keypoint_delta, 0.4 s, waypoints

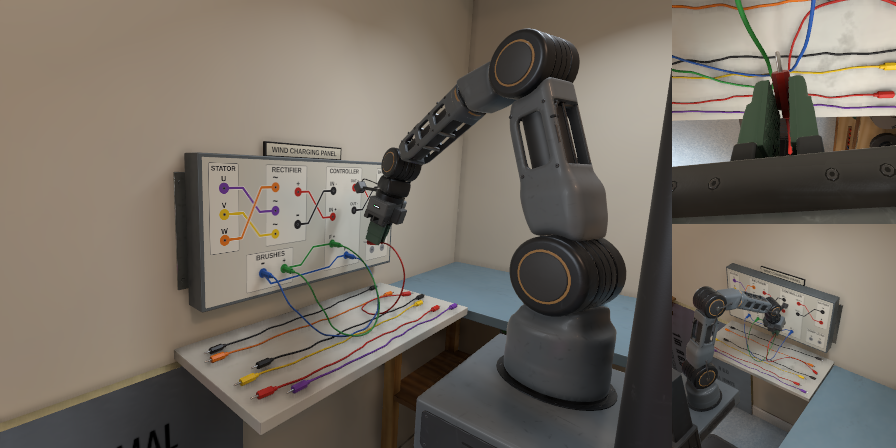R 104 163 905, -25 95 20, 60 -1 80, 12. Base. Camera 378, 0 15 99, 100 -3 0

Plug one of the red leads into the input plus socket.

R440462503493490531482491510 B500500500
